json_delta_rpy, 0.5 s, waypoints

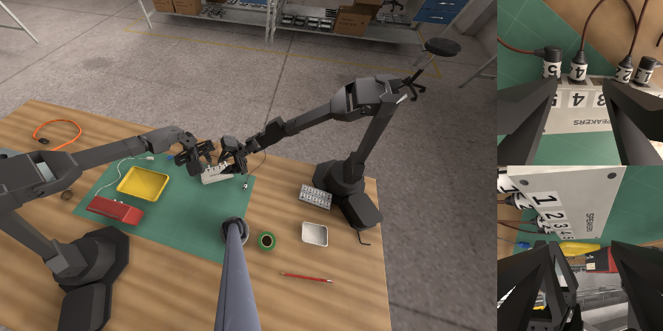R 246 -13 69, 4 82 -58, -100 5 -1, 49. L 285 45 52, -5 -21 -98, 8 -98 21, 36. Camera -97 -20 649, 47 -15 -87, -31 -95 0

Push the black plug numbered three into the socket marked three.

{"right": {"position": {"x": -37.8, "y": -44.6, "z": 14.0}, "rotation": {"roll": -13.4, "pitch": -10.0, "yaw": 19.5}, "grip": 0.48}, "left": {"position": {"x": -12.5, "y": 18.1, "z": 42.8}, "rotation": {"roll": -15.9, "pitch": 24.6, "yaw": 20.6}, "grip": 1.00}}
